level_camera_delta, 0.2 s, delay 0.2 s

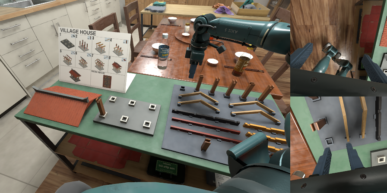R 215 357 541, 0 100 -1, -27 -1 -96, 34. L -447 221 124, -1 100 0, 48 0 88, 110. Base. Head -26 43. Camera 499, 0 68 73, 100 0 0

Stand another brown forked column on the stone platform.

R561502523500500500500 L500500500 B500500500
